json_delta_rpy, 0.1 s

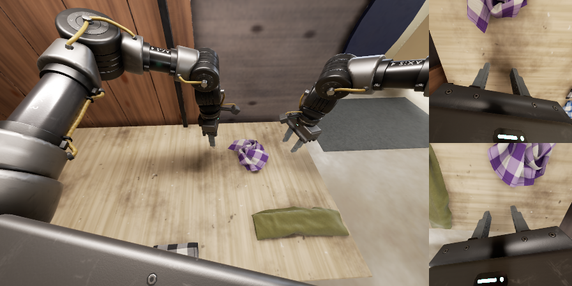R 569 -200 961, -2 7 -100, 87 50 2, 43. L 543 96 961, 1 -7 -100, -100 -3 -1, 44. Base. Camera 126 14 1447, 63 12 -77, 18 -98 0

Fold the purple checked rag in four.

{"right": {"position": {"x": 11.2, "y": 11.2, "z": -3.6}, "rotation": {"roll": 0.5, "pitch": 0.0, "yaw": 3.5}}, "left": {"position": {"x": 6.6, "y": -10.9, "z": -3.4}, "rotation": {"roll": -0.6, "pitch": -0.1, "yaw": 0.2}}}
